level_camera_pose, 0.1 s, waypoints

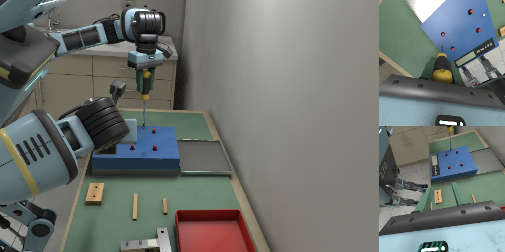R -145 355 645, -11 56 82, 99 -1 14, 48. L -116 360 1013, 0 100 0, -68 0 -73, 33. Base. Camera 1393, 4 43 90, 100 -9 0
R464589411489556582599499514048 L471590503500600500432500427033 B500500500

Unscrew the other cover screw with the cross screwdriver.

R464589411488557582599499515048 L471591503500600500432500427000
